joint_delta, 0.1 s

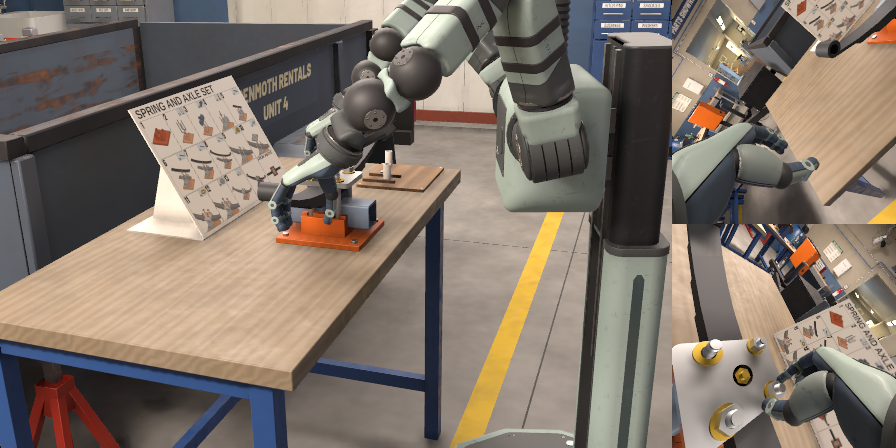R joints 144 33 47 126 48 8 -13, 477 -139 939, 3 0 -100, 98 17 3, 15, tips 13 20 104, 13 57 105, 6 37 54, -8 35 48. L joints 168 10 -44 116 -36 -22 -37, 433 380 998, 0 0 -100, -97 25 0, 40, tips 37 -22 103, 17 -75 105, 6 -75 107, -11 -74 102. Torso joints 634. Base. Camera 278 1467 1388, 10 -94 -34, -99 -10 -3

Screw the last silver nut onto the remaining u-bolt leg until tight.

R502499501500501498501504t500498500i500503500m500500505r500500505 L500500500500500500500499t500500500i500501500m500501500r500499500 B500500500
